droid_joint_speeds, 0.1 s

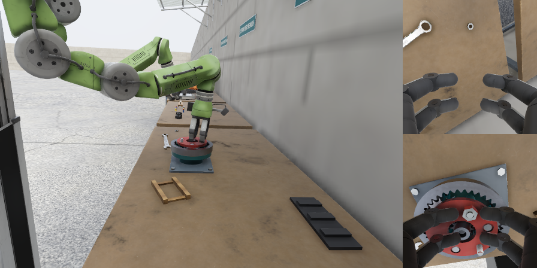R joints -18 7 52 46 131 139 -98, 524 -35 89, -9 4 -99, -44 -90 0, 25, tips 18 -21 130, 18 20 131, -18 20 130, -18 -20 130. L joints 17 -17 69 71 138 121 -11, 546 344 195, 40 13 -91, 59 72 36, 30, tips 18 23 131, 18 -23 131, -18 -22 131, -18 22 131. Torso joints 787. Base. Camera 257 -848 346, 31 91 -26, 95 -31 5

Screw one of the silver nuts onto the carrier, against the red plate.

[-0.03, -0.08, 0.36, -0.45, -0.08, -0.18, -1.99, 0.88, 0.000, 0.030, 0.000, 0.000, -0.026, -0.001, 0.000, -0.026, 0.000, 0.000, 0.026, 0.000, 0.00, 0.00, 0.00, 0.00, 0.00, 0.00, 0.00, 0.76, 0.000, 0.000, 0.000, 0.000, 0.000, 0.000, 0.000, 0.000, 0.000, 0.000, 0.000, 0.000, 0.000, 0.000, 0.000, 0.00]
